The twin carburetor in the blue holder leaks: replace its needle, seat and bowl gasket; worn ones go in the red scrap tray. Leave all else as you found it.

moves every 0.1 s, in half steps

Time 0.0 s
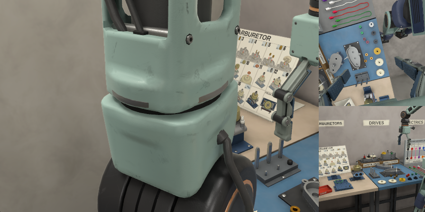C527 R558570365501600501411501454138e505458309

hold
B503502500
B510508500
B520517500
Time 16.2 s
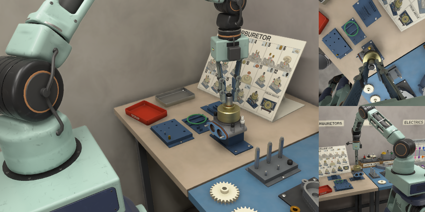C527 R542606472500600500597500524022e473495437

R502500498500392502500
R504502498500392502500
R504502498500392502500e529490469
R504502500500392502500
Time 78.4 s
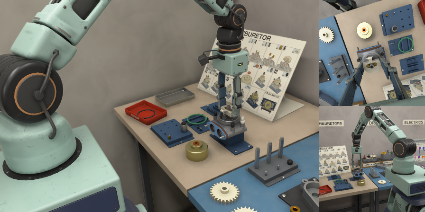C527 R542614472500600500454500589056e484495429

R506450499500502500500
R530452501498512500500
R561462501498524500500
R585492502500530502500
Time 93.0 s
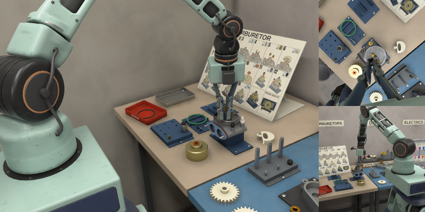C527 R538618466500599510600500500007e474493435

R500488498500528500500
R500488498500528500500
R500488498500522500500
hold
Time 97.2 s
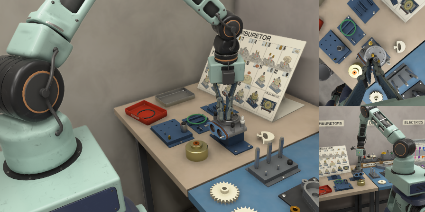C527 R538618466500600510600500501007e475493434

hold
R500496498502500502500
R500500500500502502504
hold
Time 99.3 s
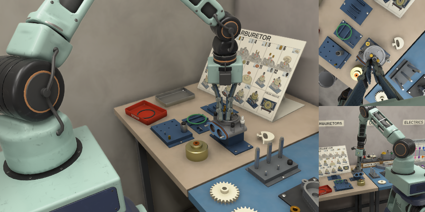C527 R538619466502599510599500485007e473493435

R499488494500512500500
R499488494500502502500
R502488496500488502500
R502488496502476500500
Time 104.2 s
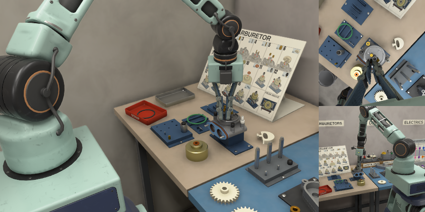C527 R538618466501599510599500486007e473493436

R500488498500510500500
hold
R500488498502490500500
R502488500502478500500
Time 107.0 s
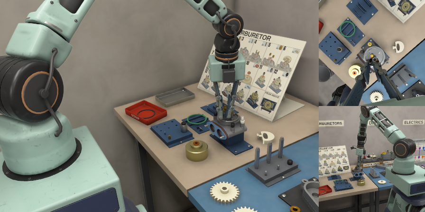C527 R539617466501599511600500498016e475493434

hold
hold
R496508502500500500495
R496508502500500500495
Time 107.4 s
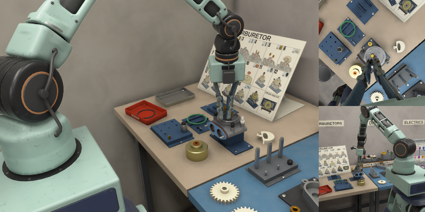C527 R538618467500599510600500498007e475493434

R498508502500502500492
R500508502500502500500
hold
hold
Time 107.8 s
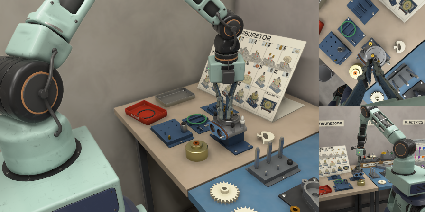C527 R538618467500599511600500498007e475493434

hold
hold
R500504502500500500500
R500502502500498500510
R500500502500498500504
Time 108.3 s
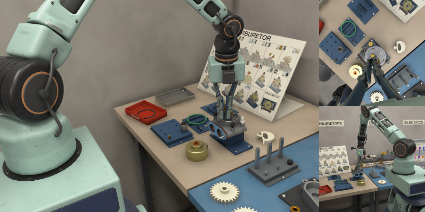C527 R538617467500599511600500499009e475493434

hold
R498506502500502500500
R496510502
R496510502500502500500
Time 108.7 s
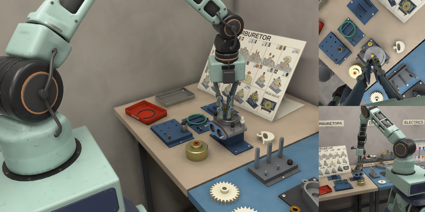C527 R538617467500599511600500499010e475493434

hold
hold
R498504502
R498498502
R496496502500502500500
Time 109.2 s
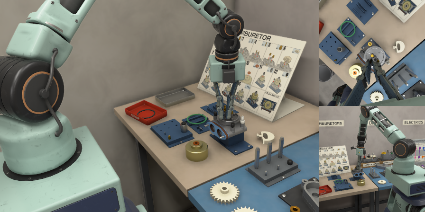C527 R538617467500599510600500498011e475493434

R494498503
R494504503
R494510503
R496516502
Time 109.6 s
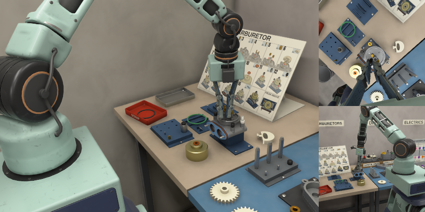C527 R538617466501599511600499498010e474492434

R496520502
hold
hold
R496506502
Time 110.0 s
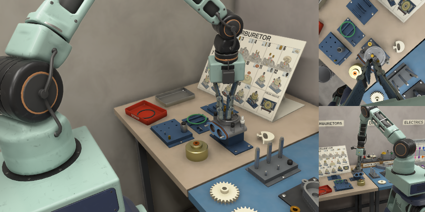C527 R538617466501599511600500498010e475493434

R496498502
R496496498498506500500
R495496494500512500500
R495500493500522502500
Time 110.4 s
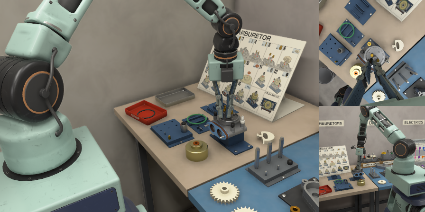C527 R538616466501599511600500492011e473492434

R497502490500528502500
R497504492500520500500
hold
hold
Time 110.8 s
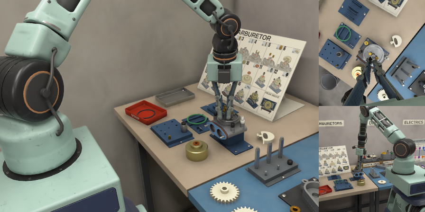C527 R538616465502599511598500480011e472492435

hold
hold
R498500502498480500500
R498502504498464500500
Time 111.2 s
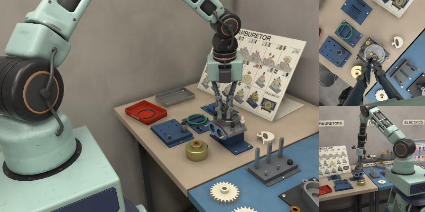C527 R537616466501599510599500490011e473492435

R501502506500474500500
R500500504500490500500
R498500504
hold
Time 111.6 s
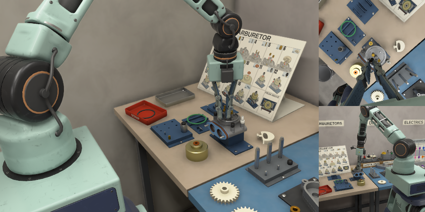C527 R537617466501600510600500498011e474492434

hold
R500500500
hold
R500504500
R502508500
R502510502
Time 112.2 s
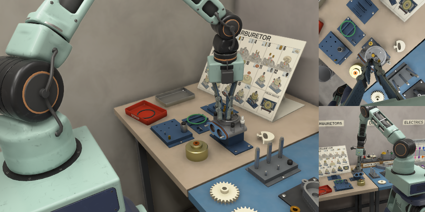C527 R538618466500599510600500498011e474493435

R502510502
R500508500
hold
hold
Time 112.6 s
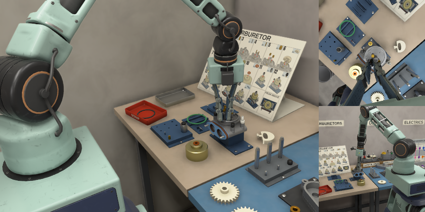C527 R538619467501599510600500498011e475494435

R500502500500500502495
R500502500500500502495
R498502500500500500491
hold
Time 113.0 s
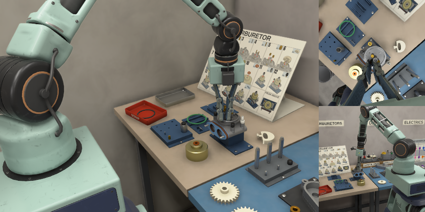C527 R538619467501599510600500497008e475494435

R498502500
hold
R498500500
R498494500500502502500
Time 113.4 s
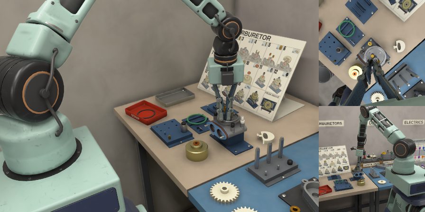C527 R538619467501599510600499497007e474493435

R498492500
hold
hold
R500490496500508502500
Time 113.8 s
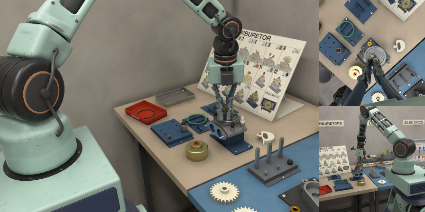C527 R538619466501599510600500495007e474493435

R497488494500518502500
R497488494500520502500
R497488494500516502500
R497488494500510500500
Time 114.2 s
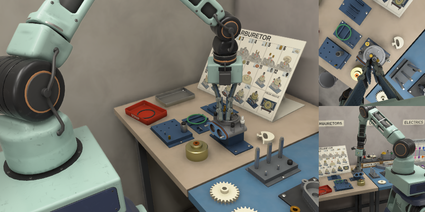C527 R538619466502599510599500484007e473493436

R499488494500504500500
R500486496500490500500
R500486496500476502500
R500486496502474502500
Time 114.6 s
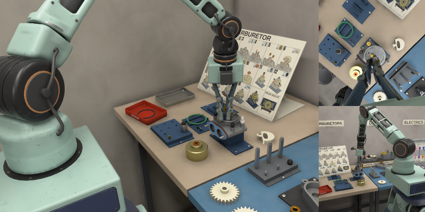C527 R538619466501600509600500494007e473493436

R500486496502480502500
R500486496500488502500
R500488496500494502500
hold
hold
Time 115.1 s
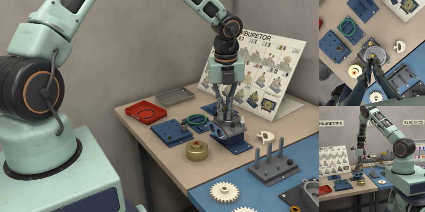C527 R538618466500600509600500500007e474493435

R500488498502514502500
R498488498502528502500
R498488500500526500500
R500488500500518500500
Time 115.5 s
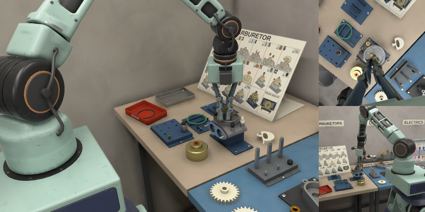C527 R538618466502600510599500486007e473493436

R500488500500510502500
R500488500502502500500
R500488500502488500500
R500488500502474500500
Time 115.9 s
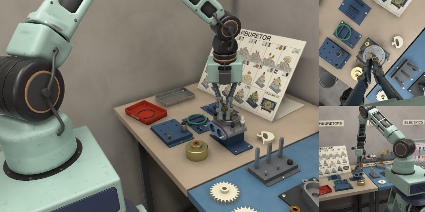C527 R538618466501600509599500485007e473493436

R500488502502472500500
R500488502502478502500
hold
hold
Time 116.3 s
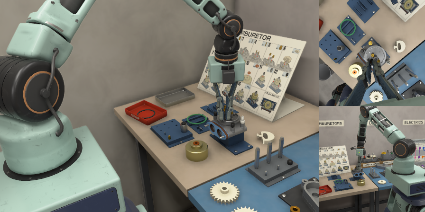C527 R538618466500600509600500500007e474493435

R500488500502514500500
R498488500502528500500
R498488500502526500500
R498488500502518500500
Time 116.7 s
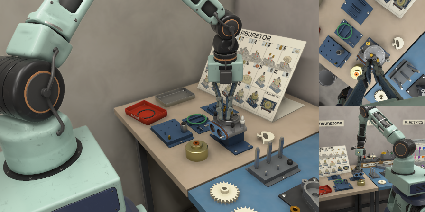C527 R538618466501600510599500486007e473493436

R500488500502510500500
R500488500500502500500
R500488500500486500500
R500488502502472500500
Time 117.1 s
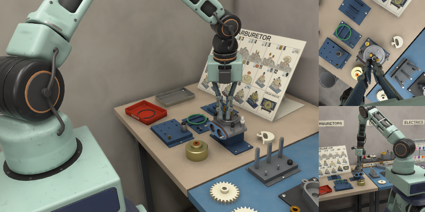C527 R538618466501600509599500486007e472493436

R500488502502472500500
R500488502502480500500
hold
R500488500502496502500
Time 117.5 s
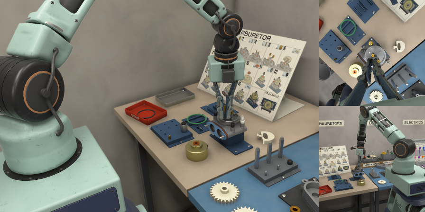C527 R538617466500600509600500500007e474493435

hold
hold
R500494500502502500500
R500500500502504500510e505496493
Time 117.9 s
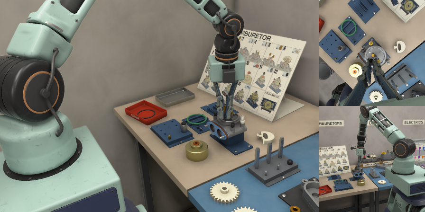C527 R538617466499600510600500501007e474493435

R500500500500502500504
R498504498500502500500
R498508500500502500500
R496506500500504500500
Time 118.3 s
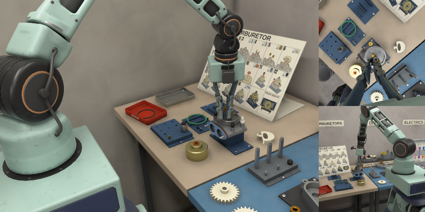C527 R538617467500599511600500499011e475493434

R498508502
R500510502
hold
R500504502
